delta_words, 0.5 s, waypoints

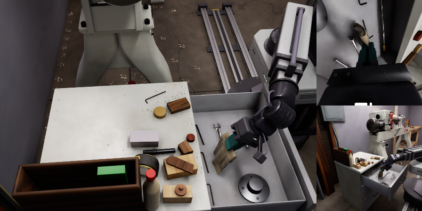R 231 800 495, -59 81 -5, -80 -59 -6, 4. Base. Camera 1383, 0 77 63, 100 0 0

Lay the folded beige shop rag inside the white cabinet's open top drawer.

R right 51 down 31 away 4 tipaway 2 tipright 23 close 4
